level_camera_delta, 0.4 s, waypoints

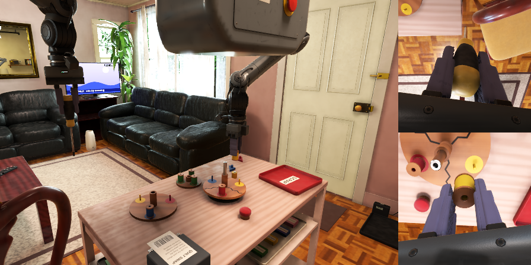R 152 341 948, 0 100 0, 53 0 85, 26. L -383 128 715, -1 100 0, -85 0 -53, 27. Base. Camera 1330, 0 27 96, 100 -1 0

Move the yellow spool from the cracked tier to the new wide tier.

R355493469499508500490 L500499500500500500491 B500500500
